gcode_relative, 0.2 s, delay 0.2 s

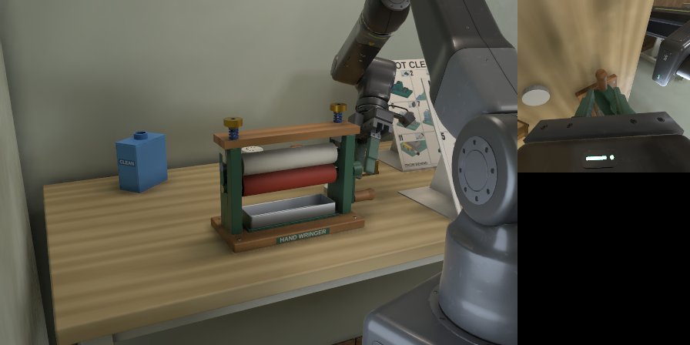R 477 -244 904, -33 52 -79, -83 23 50, 36. Base. Camera -160 549 1230, 74 -60 -32, -63 -78 0

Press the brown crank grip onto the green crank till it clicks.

G91 G1 X5.0 Y-7.9 Z20.7
